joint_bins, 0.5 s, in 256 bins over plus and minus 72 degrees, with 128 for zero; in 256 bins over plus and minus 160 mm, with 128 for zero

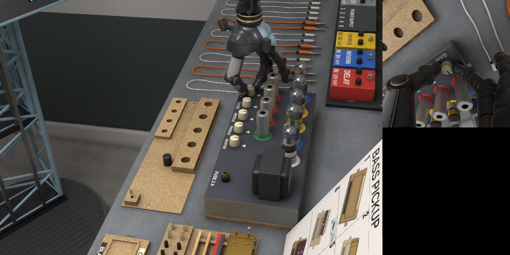R joints -29 52 8 91 -10 38 -44, 665 415 77, 0 0 -100, 8 100 0, 18, tips 0 -21 175, 30 97 176, 0 20 178, -30 95 176. Torso joints 667. Camera 1507 -495 867, -62 52 -59, 68 73 -7

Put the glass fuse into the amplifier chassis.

133 116 128 134 130 133 122 41 128 125 129 128 141 120 128 131 128 128 144 119 127
